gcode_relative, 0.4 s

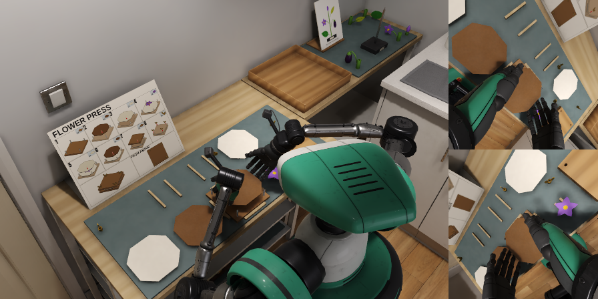R 440 -126 140, 21 88 -43, 36 -48 -80, 29, tips 55 104 74, 27 143 97, 4 153 102, -18 145 97, -39 121 88. L 438 -99 140, 20 -88 -43, -36 -47 80, 30, tips 56 -104 74, 27 -143 97, 4 -154 101, -18 -145 97, -40 -121 88. Base. Camera -188 542 1173, 51 -48 -71, -68 -73 0

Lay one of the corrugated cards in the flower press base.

T1 G91 G1 X-0.2 Y-0.4 Z-17.3 A-0.8 B0.0 C-0.3 S27.0
T1 M100 (middle) 0.6 -0.9 1.3
T2 G91 G1 X-0.6 Y-0.2 Z-17.9 A0.8 B0.1 C-0.2 S27.5
